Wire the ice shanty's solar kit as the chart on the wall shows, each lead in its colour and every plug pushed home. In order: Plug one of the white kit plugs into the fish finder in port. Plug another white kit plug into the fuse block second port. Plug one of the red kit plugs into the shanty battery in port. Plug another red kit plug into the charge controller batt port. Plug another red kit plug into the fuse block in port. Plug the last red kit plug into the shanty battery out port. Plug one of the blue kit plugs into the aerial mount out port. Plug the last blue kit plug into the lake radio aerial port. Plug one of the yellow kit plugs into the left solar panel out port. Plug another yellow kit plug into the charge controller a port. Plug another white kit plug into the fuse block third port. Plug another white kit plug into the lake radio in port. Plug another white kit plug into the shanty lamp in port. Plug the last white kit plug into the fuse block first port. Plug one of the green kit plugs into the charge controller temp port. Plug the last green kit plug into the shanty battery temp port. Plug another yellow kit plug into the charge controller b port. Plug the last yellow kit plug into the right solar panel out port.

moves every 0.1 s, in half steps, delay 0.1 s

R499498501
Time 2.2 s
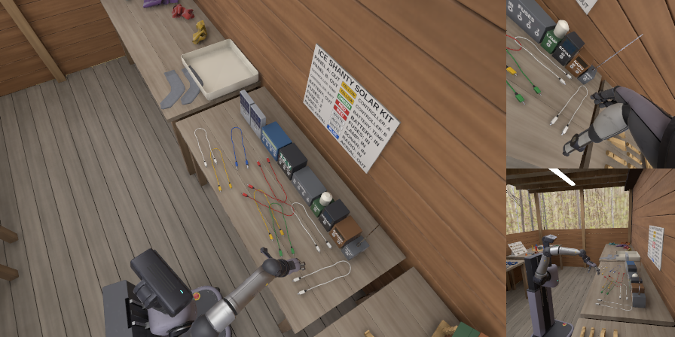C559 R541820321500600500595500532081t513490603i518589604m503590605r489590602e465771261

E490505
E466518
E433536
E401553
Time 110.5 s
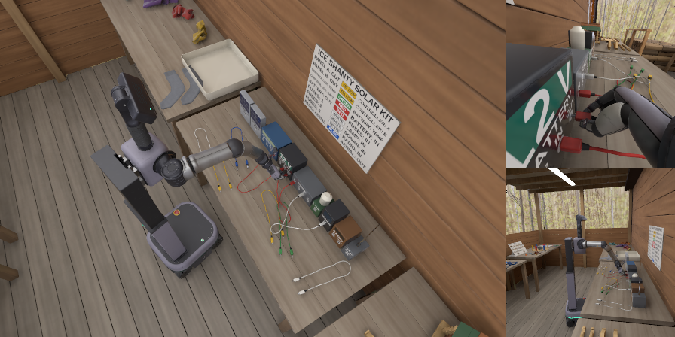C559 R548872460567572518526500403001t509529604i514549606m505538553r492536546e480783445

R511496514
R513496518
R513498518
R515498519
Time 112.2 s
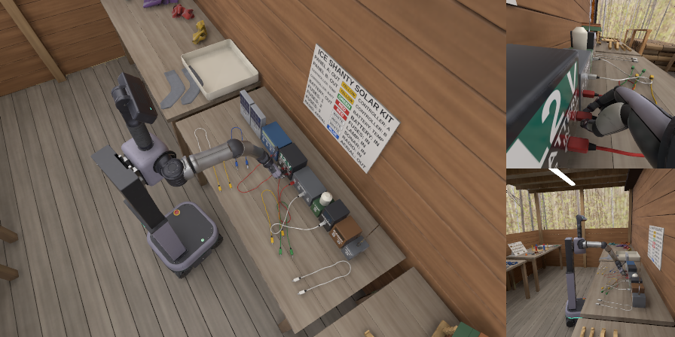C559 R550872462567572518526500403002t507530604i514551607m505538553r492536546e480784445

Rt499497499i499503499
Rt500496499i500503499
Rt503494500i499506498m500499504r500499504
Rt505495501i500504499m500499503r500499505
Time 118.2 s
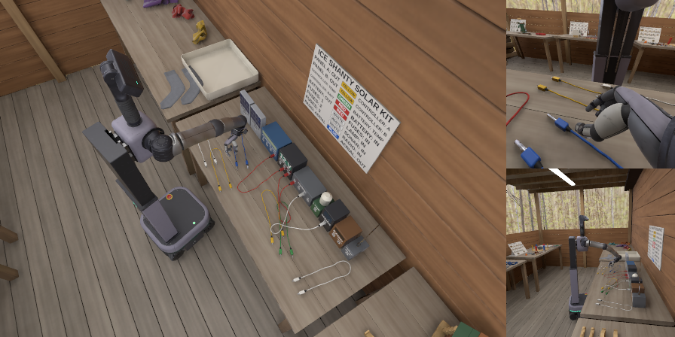C559 R473873495522572434405500469015t512520604i513558605m506536562r492534556e455798485

R529540457
R522542462
R515538472t501504500i500497500
R506526483i500496500
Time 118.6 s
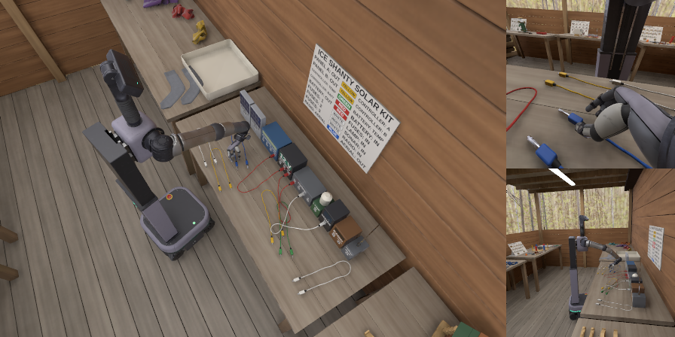C559 R478878489521572434405500469015t512520604i513558605m506536562r492534556e455803483

Rt500504500i500496500
Rt500503500i500496500
Rt500503500i500496500
Ri500496500
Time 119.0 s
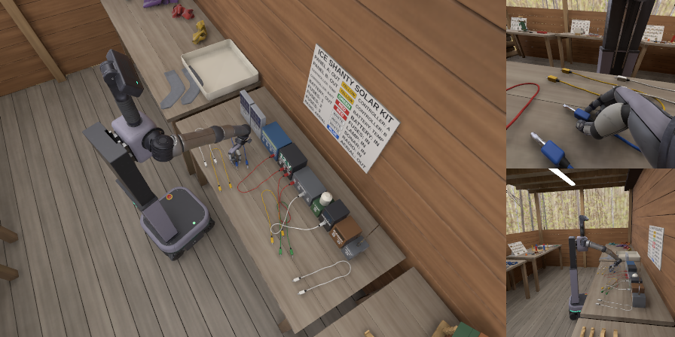C559 R479882487521572434405500469008t513525604i513553605m506536562r492534556e454806482

Rt500503500i501495500
Rt500504500i501495500
Rt500503499i501496499
Rt501513496i502487495m500500498r500500498
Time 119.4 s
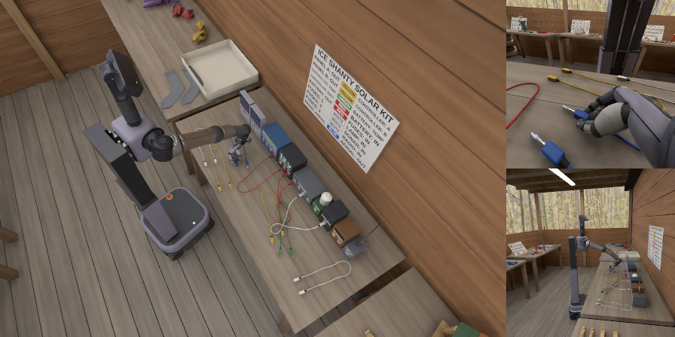C559 R479882487522572434405500469005t513526605i513550606m506536562r492534556e454806482

Rt501521492i503480491m500500497
Rt501513496i502488495r500500497
R497494501t501511497i501490496m500500497
R497468501500498500500r500500498
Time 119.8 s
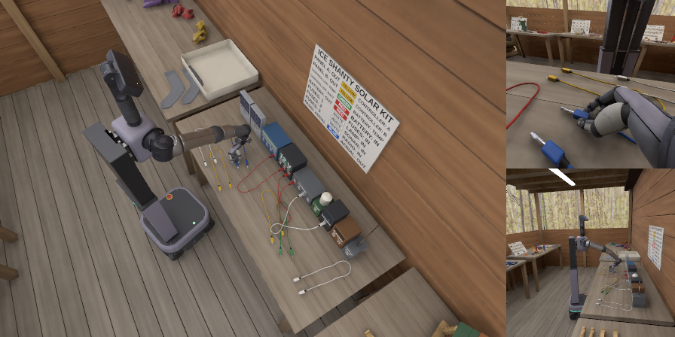C559 R479882487522572434405500469003t513528604i516549605m506537559r492534553e454806482

R498436499500494500500m500500497r500500498
R500396500500482500500
R501364498498468499500i501489496m500500497r500500498
R502340496496454498500t502512496i501488495r500500498
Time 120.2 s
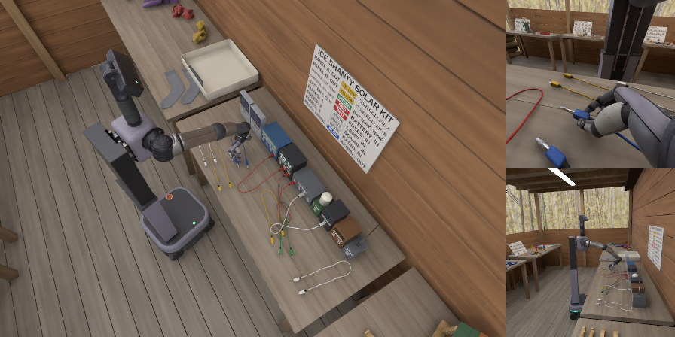C559 R479874487524572435406500466003t513528604i514549605m506537556r492534551e459796480

R505324496495444497500t502515495i502485494m500500498r500500498
R509316496493438496500t502518493i503483492m500501498r500501498e492340471
R512314495491434495500t503521491i504481491e466334478
R516314495490434493500t503523490i504478489e442332486
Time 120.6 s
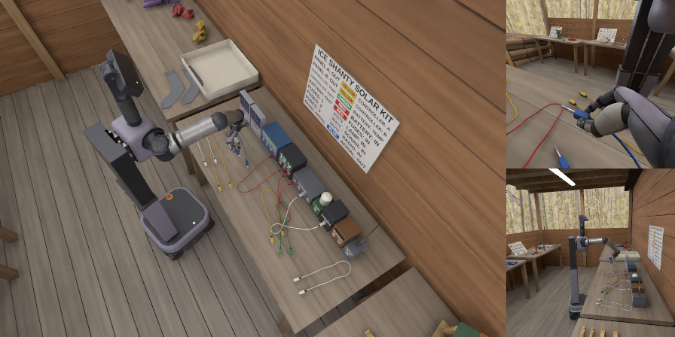C559 R481848487542571443419501441003t513528604i513549605m506537554r492534549e461771476

R519314494488436489500t503525489i505476488r500501499e425338484
R522314493488440485500e410348478
R524316492488444480500e408366464
R526316493486448475500
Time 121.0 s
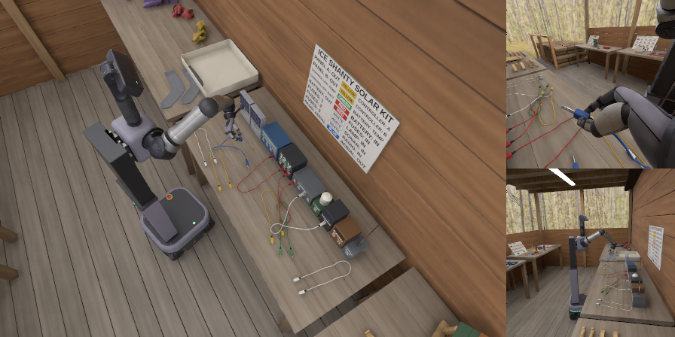C559 R486814487566564462449501414002t513528604i513549605m506538553r492536547e447739471

R528318494486452470500
R530320495486456466500
R531320496487460460500
R531322496487466451500
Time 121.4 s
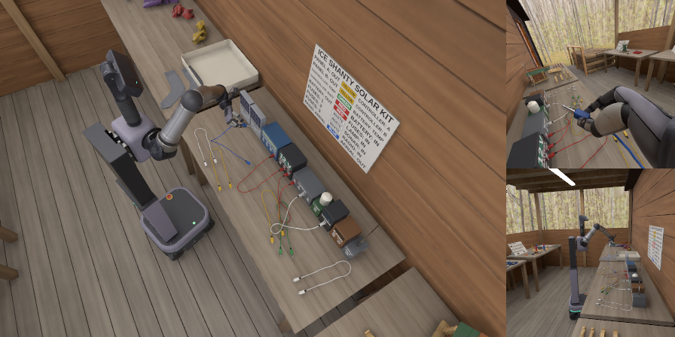C559 R491789487582552476472501404002t513528604i513549605m506538553r492536547e438727464

R530324495489470443500
R527334496491476439500
R525346499494480438500
R521366499495486444500
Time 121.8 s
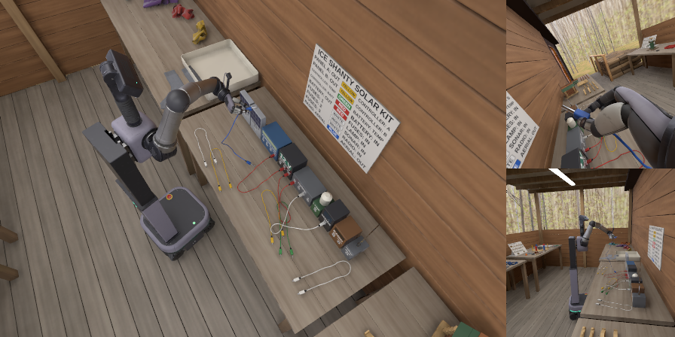C559 R496760486596526490489500401002t513528604i513549605m506538553r492536547e427719456

R518386500495488448500
R513406500497492453500
R509420500499494459500t502518493i503482492
R506428501500496462500t502510496i502490496
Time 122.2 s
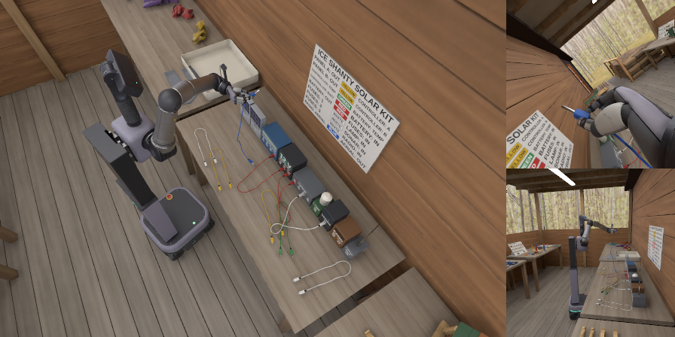C559 R500740486600497497497500400002t513528604i513549605m506538553r492536547e421717454

R506432501499496463500i500489496
R506432501499496463500t503510497
R506432501500498464500
R504432502500498466500
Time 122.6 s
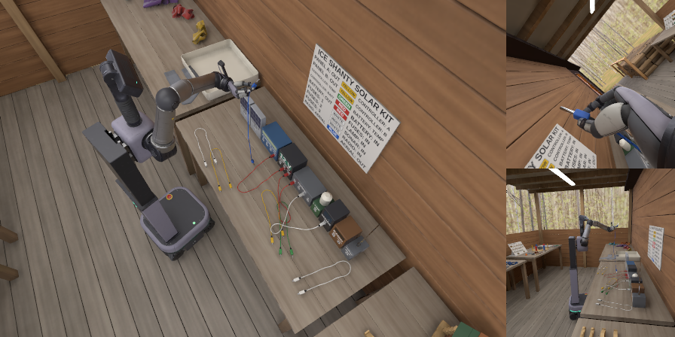C559 R502726486596474499499500400003t513528604i514549605m506538553r492536547e419716456

R502436501500498469500
R499452502499498477500
hold
hold
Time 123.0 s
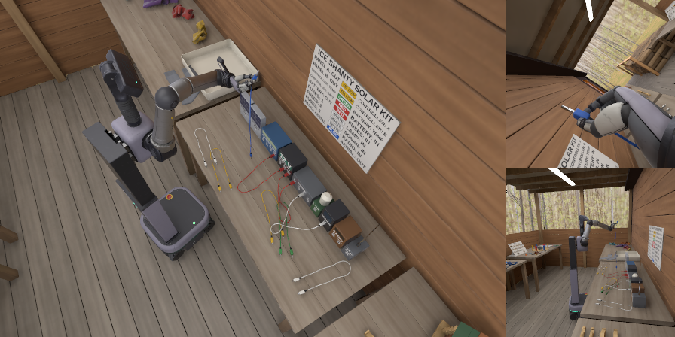C559 R502717486592460500500500400003t514528604i514549605m506538553r492536547e418716457

hold
hold
hold
hold
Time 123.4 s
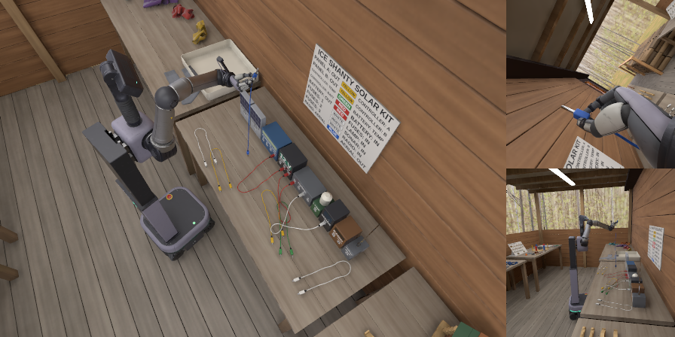C559 R502716486591457500500500400003t514528604i514549605m506538553r492536547e418716457

hold
R497500501
hold
hold
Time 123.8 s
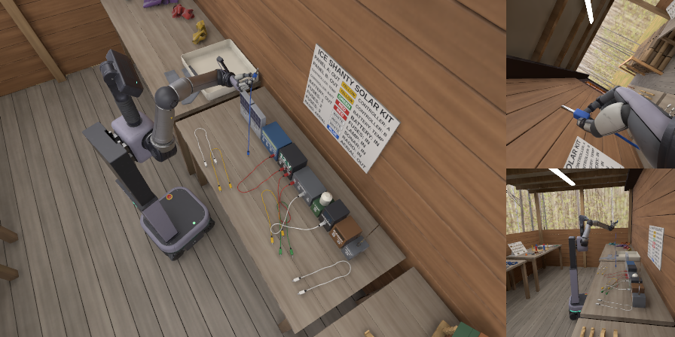C559 R502716486591457500500499400003t514528604i514549605m506538553r492536547e418716457

hold
B500499500
B499495500
B497489500
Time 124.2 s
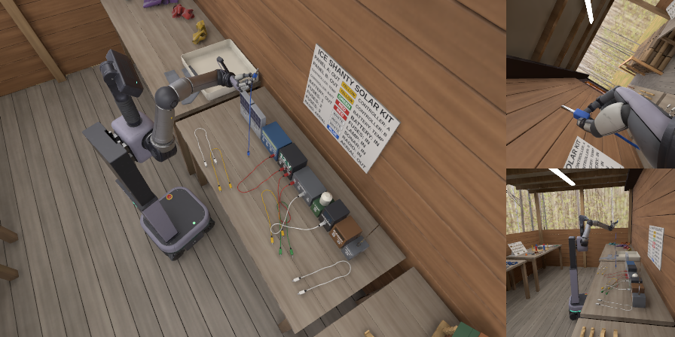C559 R502716486591457500500499400003t514528604i514549605m506538553r492536547e418716457

B495482500
B493475500
B491469500
B490463500
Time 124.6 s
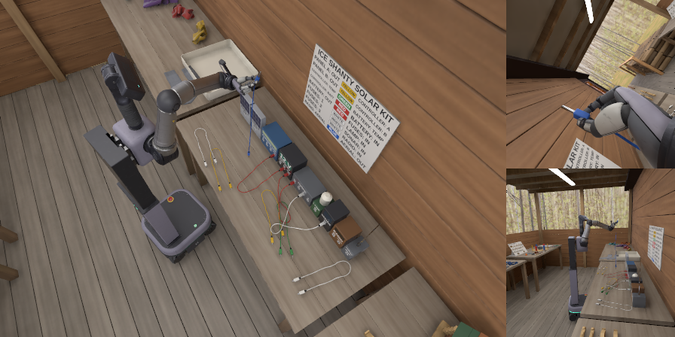C559 R506716481590457500500499400003t514528604i514549605m506538553r492536547e422716451

B489457501
B487451501
B485446500
B484442500
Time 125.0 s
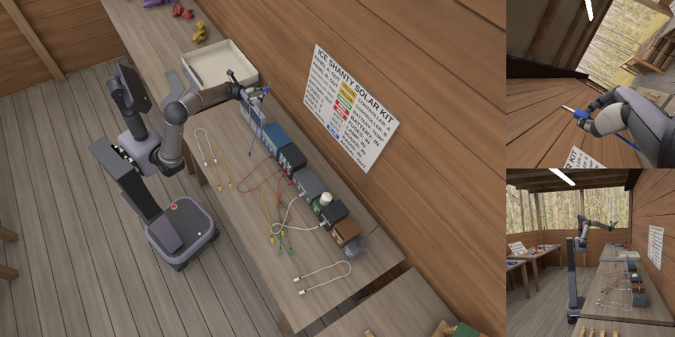C559 R515716464591457501500499400003t514528604i514549605m506538553r492536547e431716434

B484439501
B483436501
B482433500
B481432500
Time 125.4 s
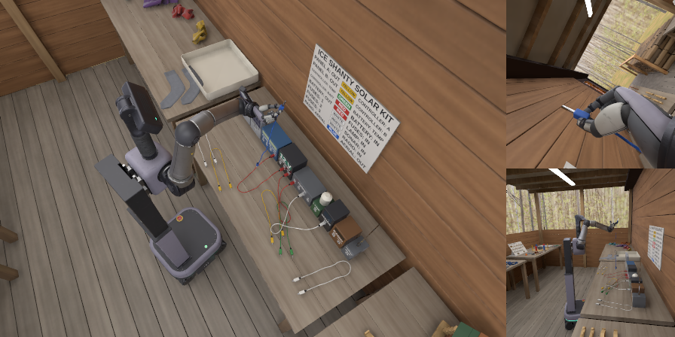C559 R531716437591458501500499400003t514528604i514549605m506538553r492536547e449716404

B481431501
B481430501
B481430500
B482432500
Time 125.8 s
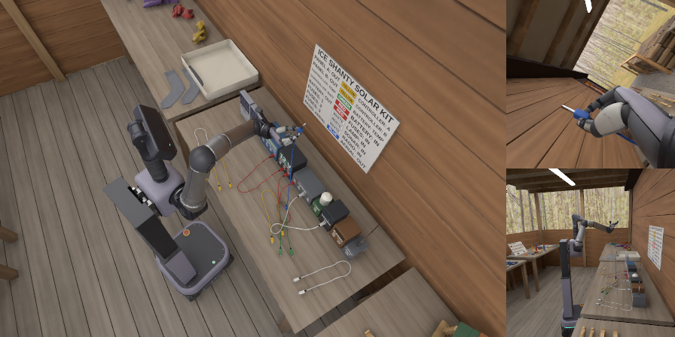C559 R547716410591457501501500400003t514528604i514549605m506538553r492536547e465716377

B482434501
B483436501
B484439500
B485443500
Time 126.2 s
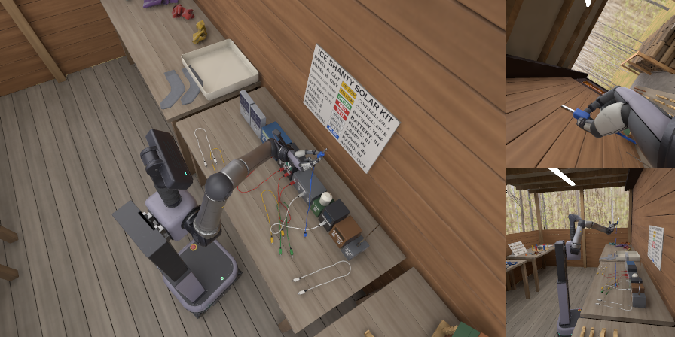C559 R560716387591458501501500400003t514528604i514549605m506538553r492536547e476716358

B485447500
B487452501
B489458501
B490463500
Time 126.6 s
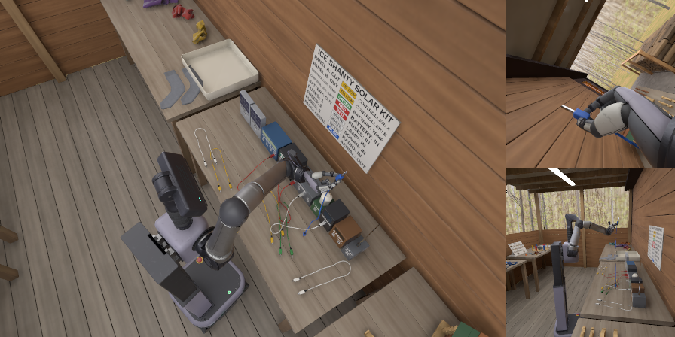C559 R573716366591458501501500400003t514528604i514549605m506538553r492536547e488716337

B491469500
B493476500
B496483500
B498490500
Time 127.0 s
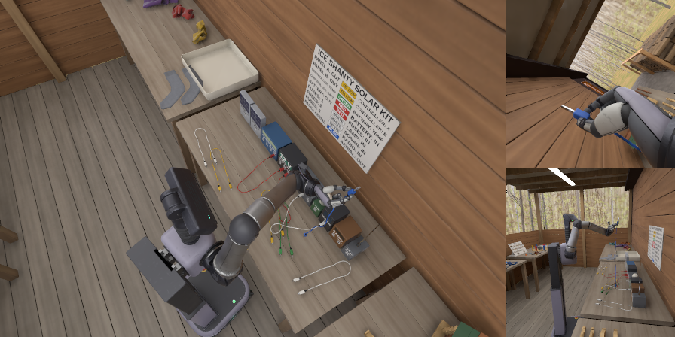C559 R580716353591458501501500400003t514528604i514549605m506538553r492536547e496716323

hold
hold
hold
hold
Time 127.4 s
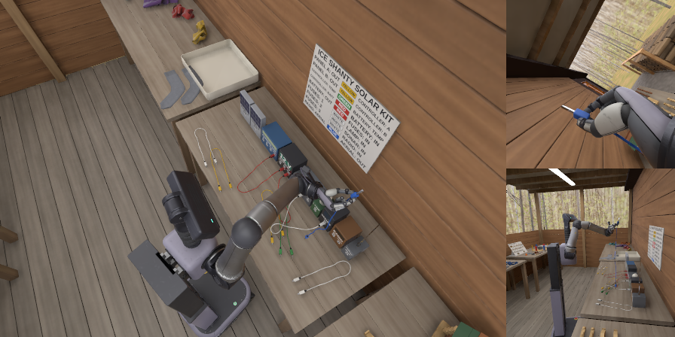C559 R581716352591457501501499400003t514528604i514549605m506538553r492536547e497716322

hold
hold
hold
hold
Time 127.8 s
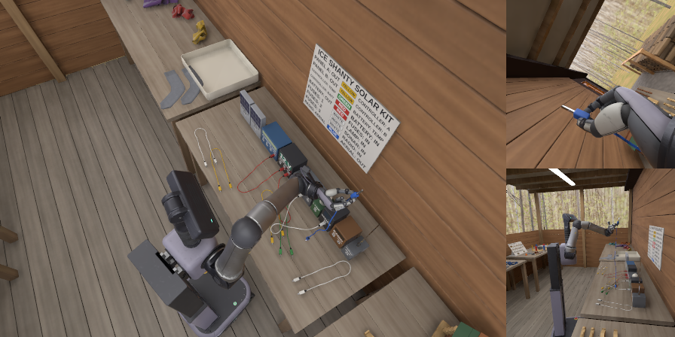C559 R581716352591458501501500400003t514528604i514549605m506538553r492536547e497716322

hold
R489536490501498507500
R482578479501496512500
R475622471500494521500
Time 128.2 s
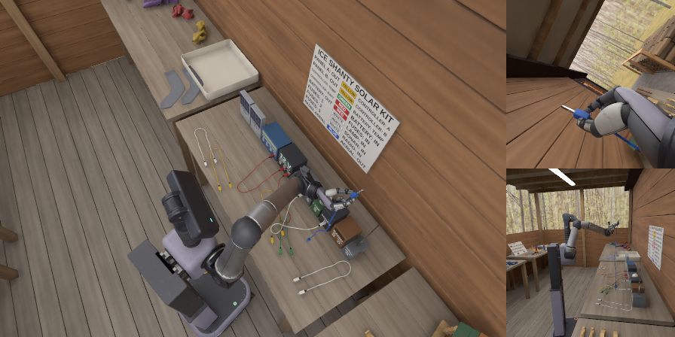C559 R581717352591458501501500400003t514528604i514549605m506538553r492536547e497716322

R472646467500492525500t502513496
R474660464498490529500t502515494i502486494
R477666463498488530500t502518493i503483493
R479670462497486535500t502520492i504480491
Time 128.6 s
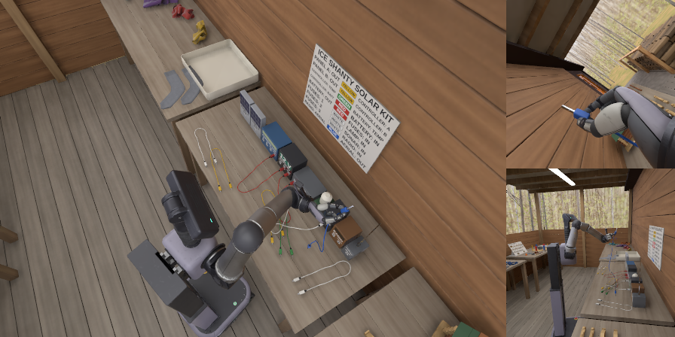C559 R577739347595470505505500400003t514528604i513549605m506538553r492536547e499716319

R480672460497486537500t502522490i504478489
R483672459497486537500t503524489i504475487
R486670459494484537500
R489670460493484539500
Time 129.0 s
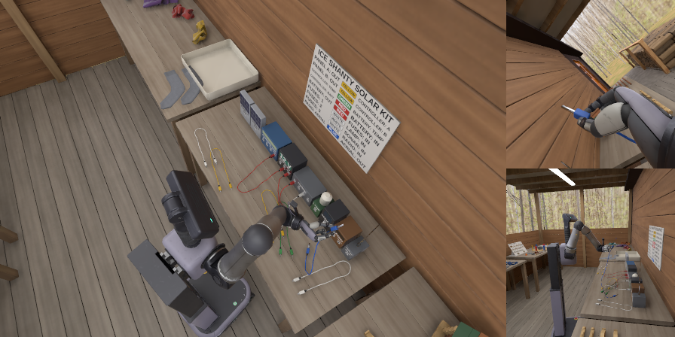C559 R575767341598488514514500401002t514529604i513549605m506538553r492536547e507719318

R491670461492484541500
R496672464492484541500
R500672466491482543500
R507672470488482544500
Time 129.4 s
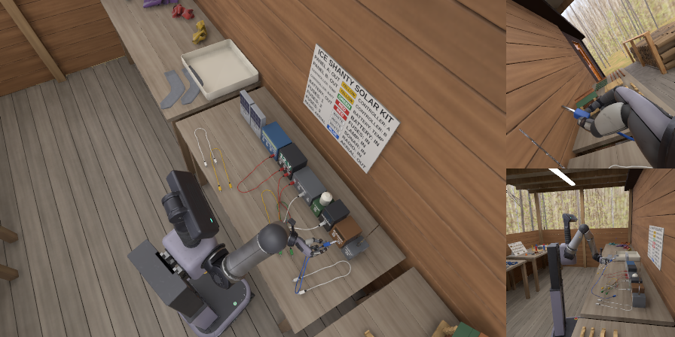C559 R574795335597510523523500403002t514529604i513549605m506538553r492536547e519726321

R512672473487482545500
R520672479485480546500
R529670484483480545500
R539668494480478546500
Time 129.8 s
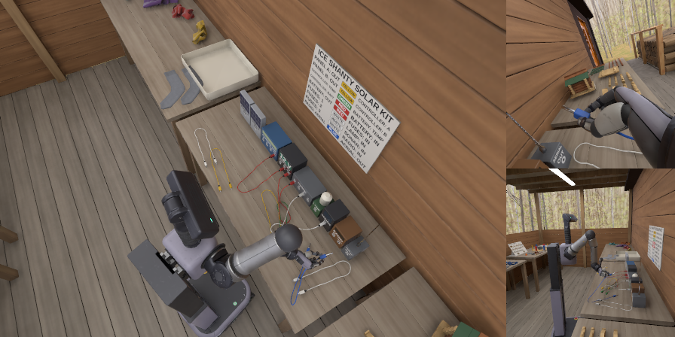C559 R576824331589534531533500405002t514529604i513549605m506538553r492536547e532740326

R553664503479478548500
R569654518478478547500
R585642531479480543500
R597618544482484534500
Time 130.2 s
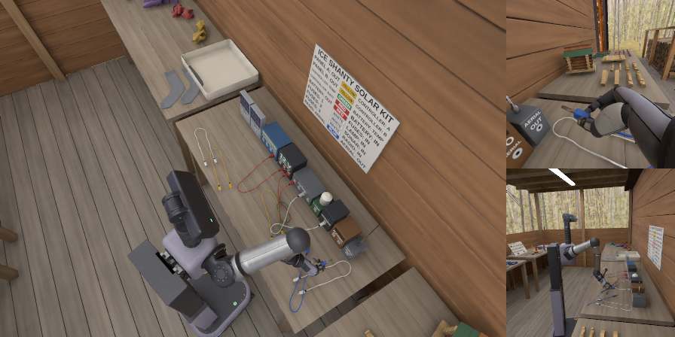C559 R583852331573558535543499410002t514529604i513549605m506538553r492536547e541756329

R599592552489490521500
R592562553493494512500
R579538548
R554518535501498503500
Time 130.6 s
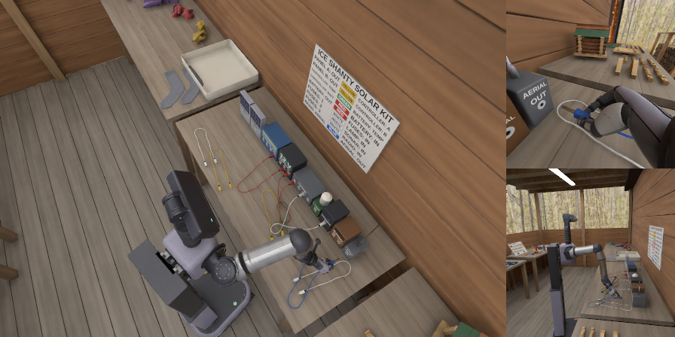C559 R599870338561571534549499413002t514529604i513549605m506538553r492536547e544769333

hold
hold
Rt501517493i503482492
Rt500509497i502489496
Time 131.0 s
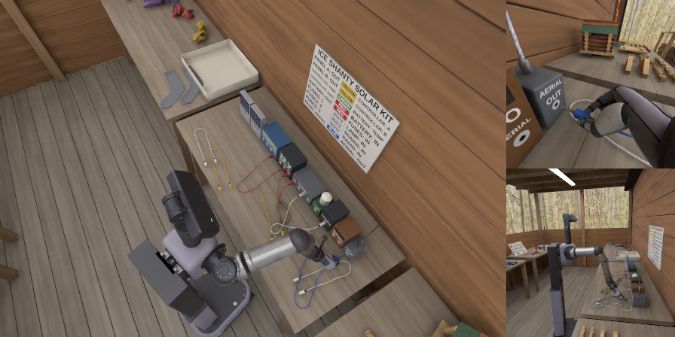C559 R606872342560572535550500414002t514529604i514549605m506538553r492536547e544773334

hold
Rt503509497i496488495
Rt505510497i500489496
hold
